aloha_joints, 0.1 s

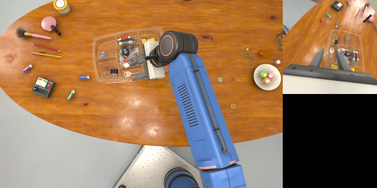R joints -49 13 85 30 78 88, 614 538 124, -32 39 -86, 70 71 6, 52. Camera 470 394 858, 11 8 -99, 59 -81 0
[-0.862, 0.224, 1.490, 0.532, 1.360, 1.533, 0.41]

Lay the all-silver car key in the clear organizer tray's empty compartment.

[-0.861, 0.208, 1.492, 0.531, 1.365, 1.535, 0.63]
